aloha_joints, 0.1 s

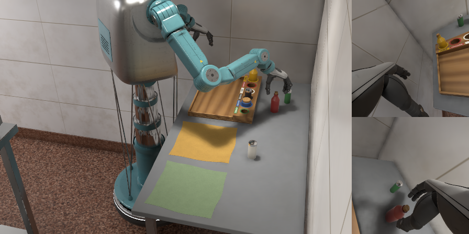R joints 17 42 -16 94 25 -65 33, 499 -401 110, 0 0 -100, 96 -26 0, 62, tips 15 8 125, 21 85 126, 4 85 126. L joints 10 10 -42 129 -13 -100 39, 360 80 167, 1 0 -100, -100 0 -1, 96, tips 15 12 123, 21 -106 124, 4 -106 125. Torso joints 456. Base. Camera -594 -1765 1147, 33 76 -57, 91 -42 -3
[0.182, 0.176, -0.725, 2.257, -0.219, -1.753, 0.675, 1.00, 0.015, 0.012, 0.123, 0.021, -0.106, 0.124, 0.004, -0.106, 0.125, 0.302, 0.741, -0.284, 1.637, 0.443, -1.132, 0.579, 0.64, 0.015, 0.008, 0.125, 0.021, 0.085, 0.126, 0.004, 0.085, 0.126, 0.456, 0.000, 0.000, 0.000]

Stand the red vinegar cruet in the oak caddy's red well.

[0.181, 0.176, -0.725, 2.258, -0.219, -1.753, 0.675, 1.00, 0.015, 0.012, 0.123, 0.021, -0.106, 0.124, 0.004, -0.106, 0.125, 0.281, 0.701, -0.303, 1.554, 0.401, -1.038, 0.573, 0.64, 0.015, 0.008, 0.125, 0.021, 0.085, 0.126, 0.004, 0.085, 0.126, 0.456, 0.000, 0.000, 0.000]
